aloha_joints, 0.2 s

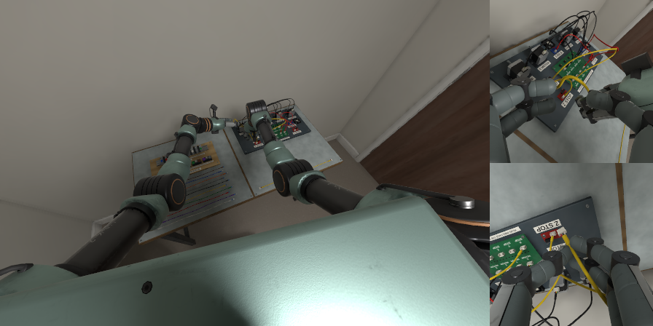R joints 37 -7 55 -8 -79 -79, 660 -176 134, 23 -2 -97, 12 99 1, 0, tips 0 -6 145, 12 7 147, -12 4 146. L joints 44 -14 36 52 -54 39, 697 -93 221, 37 -80 -47, -69 -57 44, 29, tips 0 24 129, 12 -22 130, -12 -23 131. Torso joints 889. Base. Camera 122 -16 812, 49 -11 -86, -22 -98 0
[0.761, -0.243, 0.636, 0.905, -0.943, 0.682, 0.23, 0.000, 0.024, 0.129, 0.012, -0.022, 0.130, -0.012, -0.023, 0.131, 0.650, -0.128, 0.961, -0.140, -1.381, -1.373, 0.00, 0.000, -0.006, 0.145, 0.012, 0.007, 0.147, -0.012, 0.004, 0.146, 0.889, 0.000, 0.000, 0.000]

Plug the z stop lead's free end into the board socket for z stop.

[0.672, -0.225, 0.829, 0.860, -1.031, 0.759, 0.23, 0.000, 0.024, 0.129, 0.012, -0.022, 0.130, -0.012, -0.023, 0.130, 0.651, -0.129, 0.982, -0.140, -1.404, -1.376, 0.00, 0.000, -0.003, 0.144, 0.012, 0.002, 0.145, -0.012, 0.003, 0.146, 0.889, 0.000, 0.000, 0.000]
